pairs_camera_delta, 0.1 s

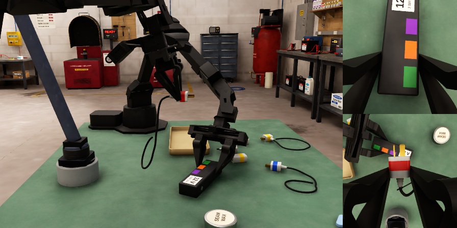R 11 -42 692, 29 93 21, -12 25 -96, 24. L 91 135 794, -29 90 -33, -87 -11 47, 45. Camera 344, -2 -97 -24

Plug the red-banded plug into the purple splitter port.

R: position x=+0 y=+0 z=+0 rotation rx=+0.0 ry=+0.1 rz=+0.1 grip=-10 | L: position x=+21 y=+2 z=-10 rotation rx=-0.3 ry=-10.3 rz=-2.7 grip=-10
